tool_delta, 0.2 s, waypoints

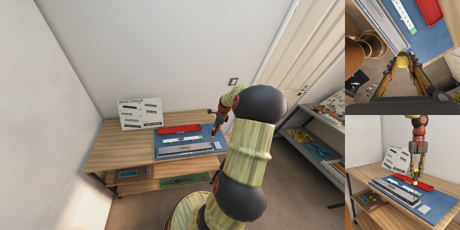R 325 679 564, 0 100 -1, 42 1 91, 30. Camera 901, 0 67 74, 100 0 0

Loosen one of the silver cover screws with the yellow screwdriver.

R501501503499500441470
